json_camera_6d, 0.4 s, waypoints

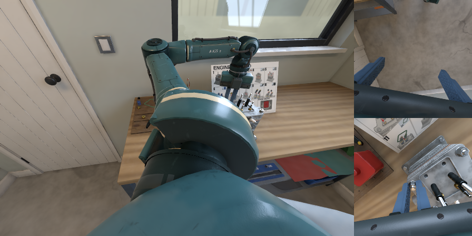R 234 -79 533, 1 77 64, 96 16 -21, 14. L -459 201 121, 0 77 64, -22 63 -75, 110. Base. Head -77 40. Camera 456, 0 -77 -64
{"right": {"position": [0.234, -0.079, 0.533], "rotation": [0.265, -0.617, 0.741, 0.964, 0.164, -0.208], "gripper": 0.014}, "left": {"position": [-0.459, 0.201, 0.121], "rotation": [0.976, 0.140, -0.167, -0.218, 0.626, -0.748], "gripper": 0.110}, "base": [0.000, 0.000, 0.000], "head": [-1.351, 0.697]}

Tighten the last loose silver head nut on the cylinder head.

{"right": {"position": [0.231, -0.079, 0.534], "rotation": [0.595, -0.510, 0.621, 0.803, 0.383, -0.456], "gripper": 0.000}, "left": {"position": [-0.460, 0.201, 0.121], "rotation": [0.976, 0.140, -0.168, -0.218, 0.627, -0.748], "gripper": 0.110}, "base": [0.000, 0.000, 0.000], "head": [-1.348, 0.697]}
